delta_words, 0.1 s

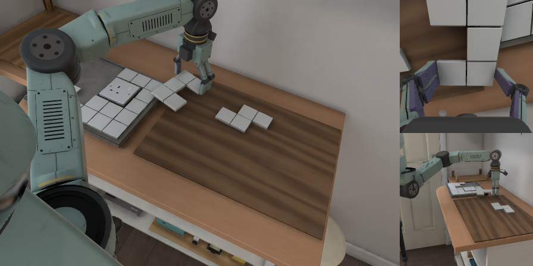R 36 592 690, 0 100 0, -77 0 64, 99. Base. Camera 644, 8 77 63, 99 -11 0

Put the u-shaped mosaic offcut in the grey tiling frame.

R left 55 up 9 away 7 cw 16 close 9 B500500500
